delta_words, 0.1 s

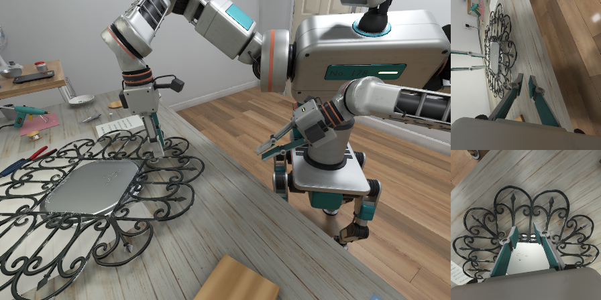R -206 330 507, 1 100 0, 19 0 -98, 40. L 88 369 507, -78 61 11, 61 79 -8, 16. Camera 479, -4 57 82, 100 6 0

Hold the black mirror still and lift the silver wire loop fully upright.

R left 22 down 17 near 12 cw 11 tipleft 1 L left 42 down 32 away 13 tipaway 1 tipleft 7
